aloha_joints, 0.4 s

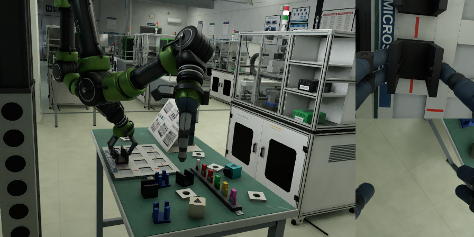R joints 54 9 111 -35 -98 -130, 288 -619 303, 0 0 -100, 46 89 0, 90, tips 0 -54 146, 12 53 147, -12 53 147. L joints -65 -11 91 -42 -75 -109, 275 -3 56, 0 21 -98, 100 0 0, 47, tips 0 32 145, 12 -32 147, -12 -32 147. Torso joints 816. Base. Camera 16 -1213 530, 38 89 -24, 93 -37 7
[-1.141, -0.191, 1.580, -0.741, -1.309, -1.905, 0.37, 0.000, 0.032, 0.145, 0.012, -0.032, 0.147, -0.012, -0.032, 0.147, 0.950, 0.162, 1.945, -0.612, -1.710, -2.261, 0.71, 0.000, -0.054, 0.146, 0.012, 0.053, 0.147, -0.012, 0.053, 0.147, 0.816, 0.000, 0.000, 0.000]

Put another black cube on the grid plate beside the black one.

[-1.132, -0.181, 1.544, -0.736, -1.293, -1.892, 0.26, 0.000, 0.018, 0.143, 0.012, -0.021, 0.145, -0.012, -0.021, 0.145, 0.950, 0.162, 1.945, -0.612, -1.710, -2.261, 0.71, 0.000, -0.054, 0.145, 0.012, 0.053, 0.147, -0.012, 0.053, 0.147, 0.816, 0.000, 0.000, 0.000]
